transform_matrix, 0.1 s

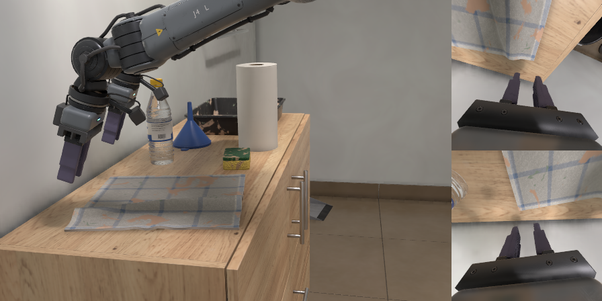R 467 -108 909, 34 0 -94, 0 100 0, 30. L 467 163 909, 34 0 -94, 0 100 0, 30. Base. Camera 131 1029 1173, 6 -96 -26, -100 -6 -4
right matrix: -0.940 -0.001 0.340 0.467 -0.001 1.000 0.001 -0.108 -0.340 0.000 -0.940 0.909; gripper: 0.030
left matrix: -0.940 0.001 0.341 0.467 0.002 1.000 0.004 0.163 -0.341 0.004 -0.940 0.909; gripper: 0.030
base: 0.000 0.000 0.000

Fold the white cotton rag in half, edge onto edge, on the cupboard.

right matrix: -0.941 -0.002 0.338 0.467 -0.002 1.000 0.001 -0.108 -0.338 0.001 -0.941 0.885
left matrix: -0.940 0.001 0.341 0.467 0.002 1.000 0.003 0.163 -0.341 0.004 -0.940 0.885
